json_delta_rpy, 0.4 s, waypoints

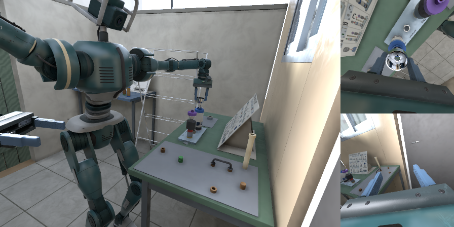R 319 -362 265, 82 57 -4, 57 -82 0, 80. L 308 481 217, 1 -1 -100, -83 -56 -1, 53. Base. Camera 766 -505 458, -54 78 -31, 81 59 7

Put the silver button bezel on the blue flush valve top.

{"right": {"position": {"x": 0.1, "y": -0.3, "z": 0.1}}, "left": {"position": {"x": 1.8, "y": -1.6, "z": -7.0}, "grip": 0.39}}
